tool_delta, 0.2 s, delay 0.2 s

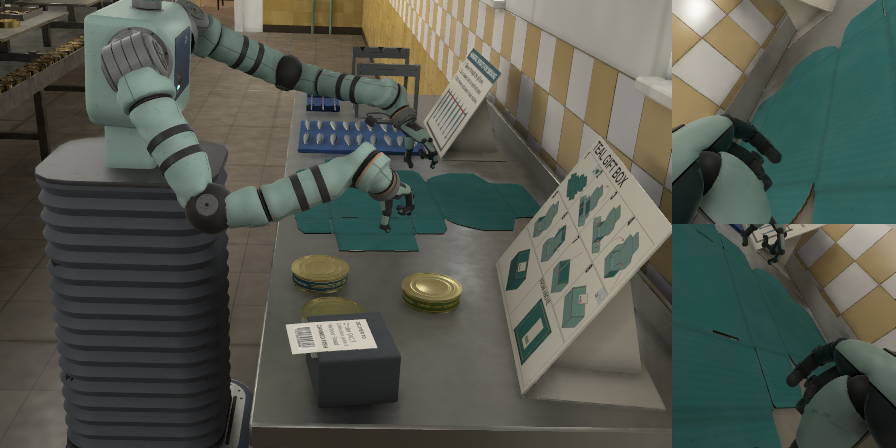R 145 574 1397, 14 97 17, 64 -22 74, 39, tips 13 4 97, 13 74 97, 5 36 62. L 230 575 1759, 15 97 -16, -67 22 71, 39, tips 12 -4 97, 13 -74 97, 5 -36 62. Base. Camera 610, 1 39 92, 100 -3 0

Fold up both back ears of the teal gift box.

R455567526500500500489t500509496i501492495m500500500 L470531502500500500491t501493494i501507494m500500500 B500500500
